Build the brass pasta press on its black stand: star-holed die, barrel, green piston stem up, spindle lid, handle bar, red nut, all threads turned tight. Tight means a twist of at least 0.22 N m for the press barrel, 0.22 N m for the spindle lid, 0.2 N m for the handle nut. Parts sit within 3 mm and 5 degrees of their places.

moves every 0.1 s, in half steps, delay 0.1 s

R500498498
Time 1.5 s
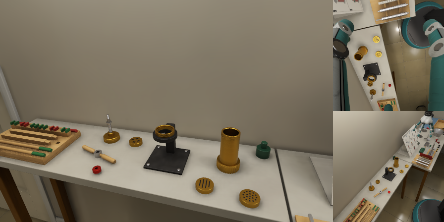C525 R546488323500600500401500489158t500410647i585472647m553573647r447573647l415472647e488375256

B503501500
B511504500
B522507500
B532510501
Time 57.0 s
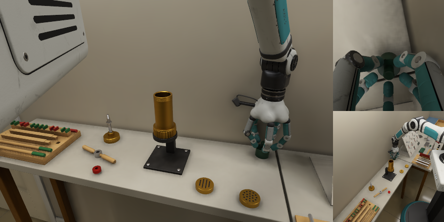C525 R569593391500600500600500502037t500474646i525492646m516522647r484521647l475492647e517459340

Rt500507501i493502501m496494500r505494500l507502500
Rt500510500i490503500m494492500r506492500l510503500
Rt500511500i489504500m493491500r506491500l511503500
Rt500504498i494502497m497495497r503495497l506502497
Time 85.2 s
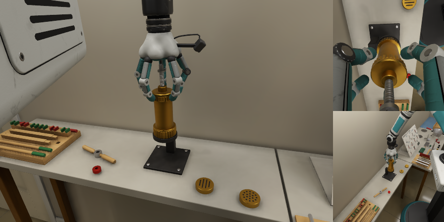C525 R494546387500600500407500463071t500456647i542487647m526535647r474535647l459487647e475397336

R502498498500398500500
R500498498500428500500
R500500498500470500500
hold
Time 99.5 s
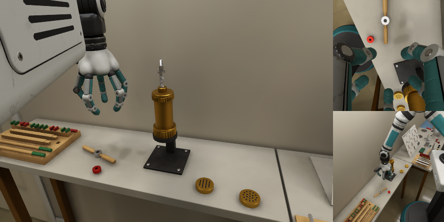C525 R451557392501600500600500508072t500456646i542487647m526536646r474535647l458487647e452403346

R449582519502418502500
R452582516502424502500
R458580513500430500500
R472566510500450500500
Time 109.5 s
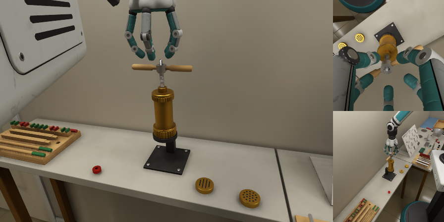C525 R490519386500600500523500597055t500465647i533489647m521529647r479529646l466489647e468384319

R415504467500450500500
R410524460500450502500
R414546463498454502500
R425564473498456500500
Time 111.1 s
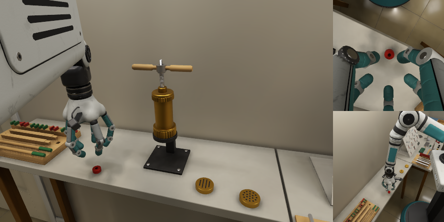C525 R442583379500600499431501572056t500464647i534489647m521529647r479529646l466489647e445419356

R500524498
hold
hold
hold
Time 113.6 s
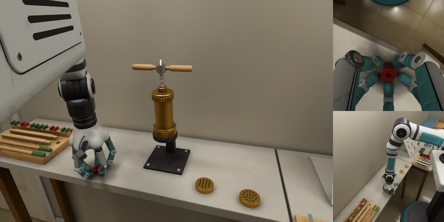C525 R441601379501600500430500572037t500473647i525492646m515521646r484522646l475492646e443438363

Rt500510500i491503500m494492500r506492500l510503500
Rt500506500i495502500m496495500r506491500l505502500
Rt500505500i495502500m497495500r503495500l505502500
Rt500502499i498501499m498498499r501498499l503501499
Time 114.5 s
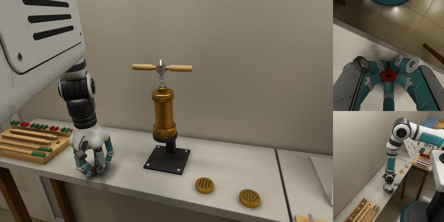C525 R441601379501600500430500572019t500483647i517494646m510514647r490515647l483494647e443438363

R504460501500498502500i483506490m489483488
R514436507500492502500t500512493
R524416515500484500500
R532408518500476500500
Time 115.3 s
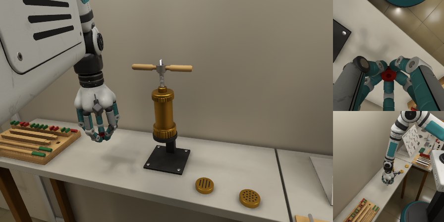C525 R450572384500600500415500552019t500483646i516494646m510514647r490515646l484494647e451413352

R534404495500456498500
R532404489500454498500
R530404485500452500500i483507490l518507489
R534406485500450500500
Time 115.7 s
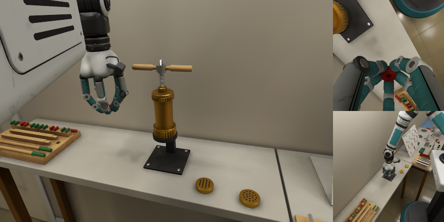C525 R458551384500600500402500522019t500483646i516494646m510514647r490515646l484494647e456397339

R538408486500446500500
R547412490498440500500
R556418496498434500500
R569430506500430500500
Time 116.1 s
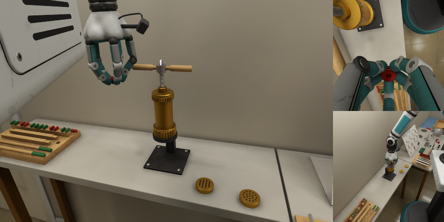C525 R466531381500600500402500480019t500483646i516494646m510514647r490515646l484494647e459385323

R579442514500430498500
R586460518500432498500
R585476523500436500500
R569490518500450500500
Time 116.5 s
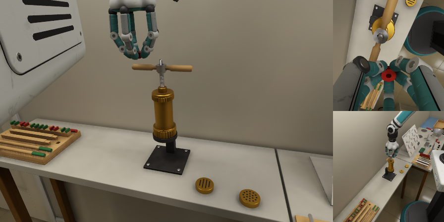C525 R483518384500600500426500433019t500483646i516494646m510514647r490515646l484494647e464381316

R548498512500466498500
R524500505500484498500
R506498499500496500500
Ri484508490m489482488r509484490l518508489
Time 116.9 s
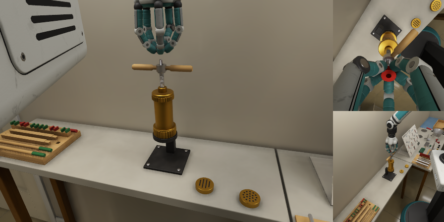C525 R494517387500600499446499416019t500483646i516494646m510514647r490515646l484494647e469384319

hold
hold
hold
R500500498
hold
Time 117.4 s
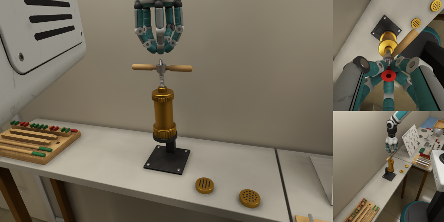C525 R494517387500600500446500416019t500483646i517495646m510514647r490515647l484494647e469383319

hold
R500498498
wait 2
R500510498
R499520496
R499522496
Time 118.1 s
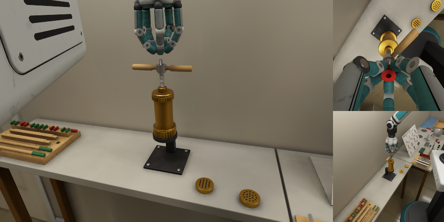C525 R493518387500600500446500416019t500483646i517495646m510514647r490515647l484494647e469384319

R499518496
R500514498
R500514498
hold
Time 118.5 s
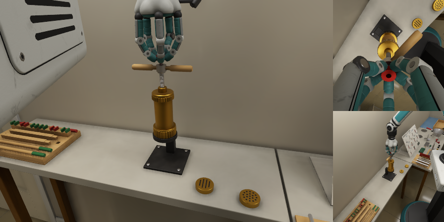C525 R493523387500600500446500416019t500483646i517495646m510514647r490515646l484494647e470385322

hold
hold
R499504496500544500500
R497504497500588500500
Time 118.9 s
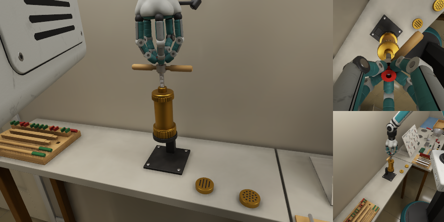C525 R494523387500600500446500416019t500483646i517495646m510514647r490515646l484494647e470386322

R498504498500602500500
R500504498500604500500
R498502498500606500500
R498502498500606500500
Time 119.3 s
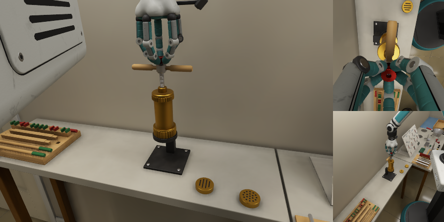C525 R494523387500600500404500472019t500483646i517495646m511514647r490515646l484495647e470386322

R498504498500606500500
R498502498500606500500
R498502498500604500500
R498504498500604500500
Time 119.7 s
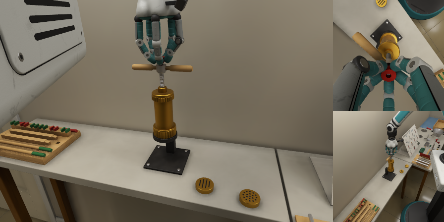C525 R494523387500600500413500549019t500483646i517495647m511513647r490514646l484495647e470386322

R498502498500606500500t500512494i483507490m488483487
R498502498500606500500
R500502498500606500500
R500502498500606500500
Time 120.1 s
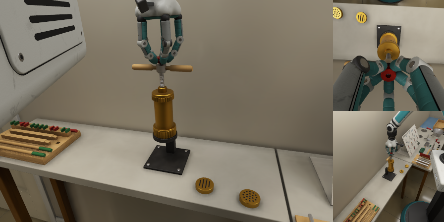C525 R493523387500600500465500594019t500483646i517494646m511513647r490514646l483495647e470386322

R500502498500604500500
R498502498500604502500
R498502498500606502500
R500502498500606500500
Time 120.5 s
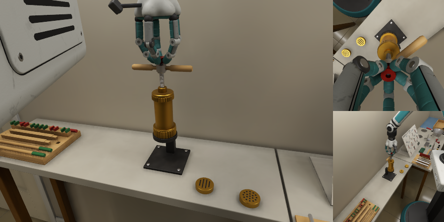C525 R493523387500600500542500591019t500483646i517494646m510513647r490514646l483494647e470386322

R500502498500604500500
R498502498500604500500
R498502498500606500500
R500502498500606500500
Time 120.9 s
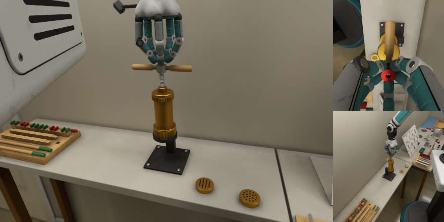C525 R493523387500600500597500524019t500483646i517494646m510514647r490514646l483495647e470386323

R500502498500606500500
R498502498500606500500
R500502498500604500500
R500502498500604500500
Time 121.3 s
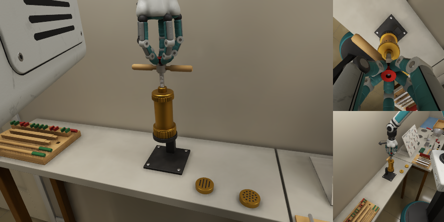C525 R493523387500600500585500447019t500483646i517494646m511514647r490515646l483495647e470386323

R498502498500606500500
R500502498500606500500
R500502498500604498500
R498502498500578498500
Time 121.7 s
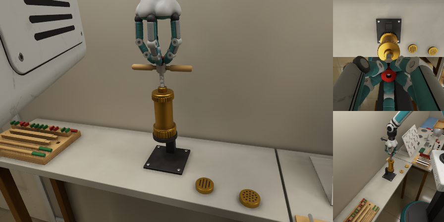C525 R494523387500600500521500402019t500483646i517494646m511514647r490515646l484495647e470386323

R498502498500536500500m487483488r508484490l518506489
hold
hold
Rt500508496i488505493m491488492r506488493l513505492
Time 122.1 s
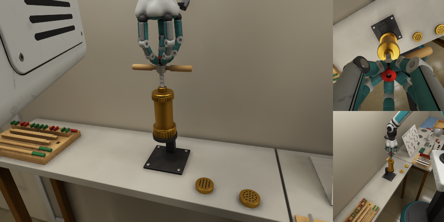C525 R493523387500600500486500401019t500483646i517494646m511514647r490515646l484495647e470386323

R500502498500498500500t500502499i496502498m497496498r502497498l504502498
R500502498500492500500t500499500i501500500m501500500r500501500l499500500
R500502498500480500500
R499502496500452500500t500499500m500500499r500501500l499500500
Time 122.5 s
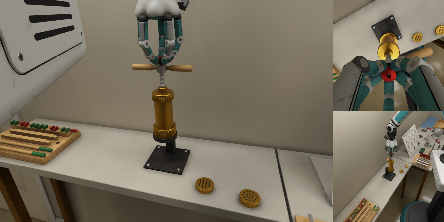C525 R493523387500600500489500401021t500482647i518494647m511515647r490516647l483494647e470386323

R499500496500422500500t500499500i500500499m500500499r499500500
R500498498500406500500t500497499i503499499m502502499r498503499l497499499
R500498498500400502500t500493499i506497499m504505499r495506499l493498499
R500498498500396502500t500492500i509497500m506508500r495506500l492498500
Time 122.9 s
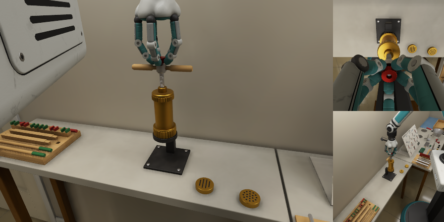C525 R493524387500600500531500405024t500480647i519494647m512516647r489516647l482494647e470386323

R502496498500396500500i506498500m504505500
R502496498500396500500i503499501
R500498498500396500500
R502498498500396500500
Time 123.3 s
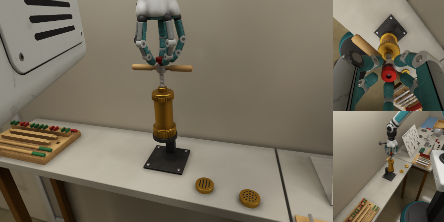C525 R493524387500600500590500456039t500472646i527491646m517523646r484522646l475492647e470386323

R501498496500396500500m499500500
R501498496500396502500
R500498498500396502500
R500498498500398500500
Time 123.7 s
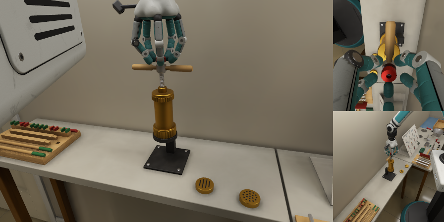C525 R493523387500600500590500543040t500472647i527491647m516523646r484523647l474492647e470386322

R500498498500398500500
R500498498500396500500
R502498498500396500500
R502498498500396500500
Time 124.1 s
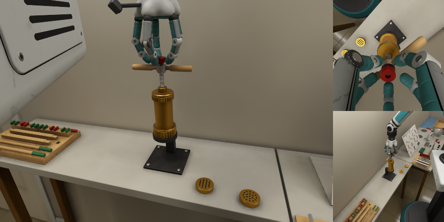C525 R493523387500600500533500594040t500472647i527491647m516523646r484523647l474492647e470386322

R502498498500396500500
R500498498500396500500
R500498498500396500500
R500498498500396500500
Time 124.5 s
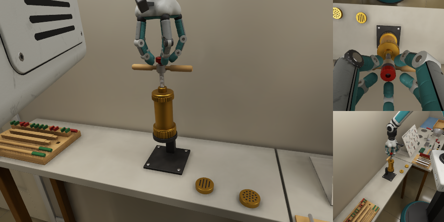C525 R493523387500600500456500590040t500472647i527491647m516523646r484523647l474492647e470386322

R500498498500396500500
R502498498500396500500
R502498498500396500500
R500498498500398500500
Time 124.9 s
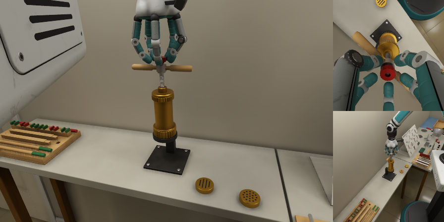C525 R493523387500600500408500540040t500472647i527491647m516523646r484523647l474492647e470386322

R500496498500398500500
R502496498500396500500
R501498496500396502500
R499498496500398502500
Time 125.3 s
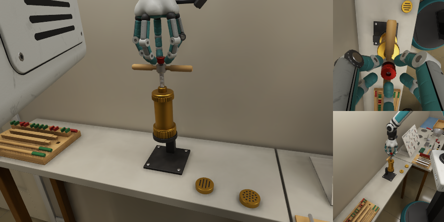C525 R493523387500600500411500454040t500472647i527491647m516523646r484523647l474492647e470385322

R500498498500428500500
R500498498500470500500
hold
R502498498502500500500
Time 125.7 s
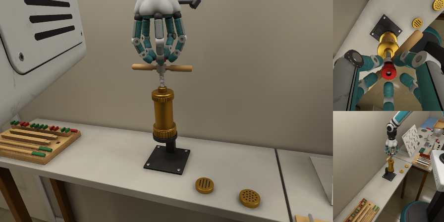C525 R493523387500600499447499415040t500472647i527491647m516523646r484523647l474492647e470385322

hold
Rt500501500i499501500r500499500l501500500
Rt500504500i495502500m498497500r502497500l504501500
Rt500507500i492503500m496494500r504494500l507502500
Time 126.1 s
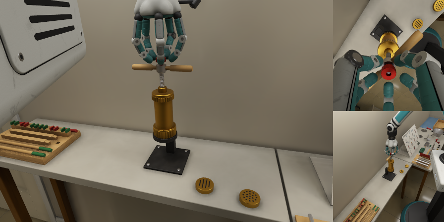C525 R493523387500600500447500415039t500473647i527492647m516523646r484522647l474492647e470385322

Rt500510500i490503500m495492500r506492500l510503500
Rt500510500i494502499m494491500r506491500
Rt500505500i494502499m497496500r503495500
Rt500499499i499500499l501500499
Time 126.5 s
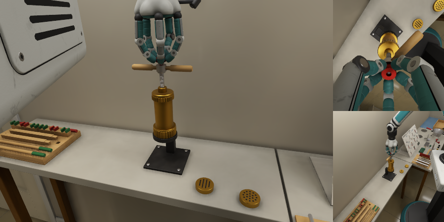C525 R493523387500600500447500415021t500482648i519494647m511516647r489515647l482494647e470385322

Rt500506497i492502496m496494496r504494496l507502496
Rt500511494i486504492m492489492r508489492l514504492
Rt500516492i480506489m489485489r512485489l519506489
R500498498500502500500
R500498498500532500500m491486490
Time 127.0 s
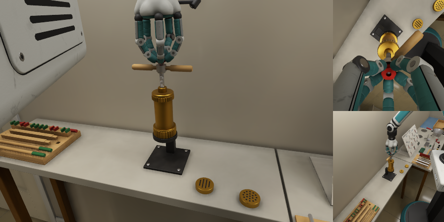C525 R493523387500600500447500415019t500482647i517494647m510515646r490513647l484495646e470385322

R500498498500574500500m491485490r510485489
R500498498500598500500t500514493i482507489l518503490
R499498496500602500500
R499498496500604500500
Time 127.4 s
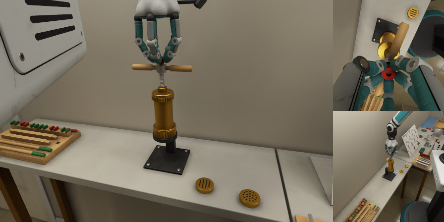C525 R493523387500600500414500449019t500482647i517494647m510514646r491513646l484496646e470385322

R499498496500604500500
R499498496500604500500
R499498496500604500500
R499498496500604502500
